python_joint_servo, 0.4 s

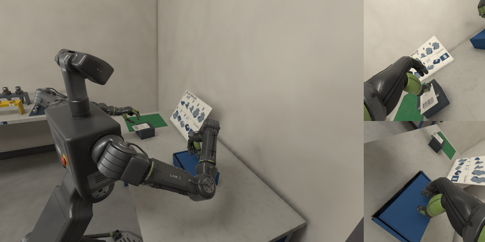R joints 53 31 -38 91 75 -96 -38, 491 -144 948, -3 -15 -99, 15 98 -15, 31, tips 15 23 124, 21 70 125, 4 70 125, -12 70 121, -28 72 109. L joints 94 101 -119 121 63 5 13, 437 356 972, 55 -24 -80, -74 31 -60, 27, tips 15 -27 124, 24 -68 125, 6 -69 125, -10 -40 65, -22 -39 59. Torso joints 428. Base. Camera -155 -678 1569, 63 63 -45, 72 -69 5
right.servo_j([0.933, 0.533, -0.662, 1.593, 1.311, -1.671, -0.663])
right.gripper.move(0.031)
right.move_thumb(0.015, 0.023, 0.124)
right.move_index(0.021, 0.070, 0.125)
right.move_middle(0.004, 0.070, 0.125)
right.move_ring(-0.012, 0.070, 0.121)
right.move_little(-0.028, 0.072, 0.109)
left.servo_j([1.644, 1.763, -2.072, 2.104, 1.106, 0.080, 0.219])
left.gripper.move(0.027)
left.move_thumb(0.015, -0.027, 0.124)
left.move_index(0.024, -0.068, 0.125)
left.move_middle(0.006, -0.069, 0.125)
left.move_ring(-0.010, -0.040, 0.065)
left.move_little(-0.022, -0.039, 0.059)
torso.move(0.428)
base.move(0.000, 0.000, 0.000)

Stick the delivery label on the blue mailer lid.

right.move_thumb(0.015, 0.024, 0.124)
right.move_ring(-0.012, 0.070, 0.122)
left.servo_j([2.210, 1.984, -2.446, 2.159, 1.072, -0.225, 0.146])
left.gripper.move(0.030)
left.move_thumb(0.015, -0.024, 0.124)
left.move_index(0.024, -0.069, 0.125)
left.move_ring(-0.010, -0.040, 0.066)
left.move_little(-0.021, -0.039, 0.059)
base.move(0.000, 0.000, 0.001)
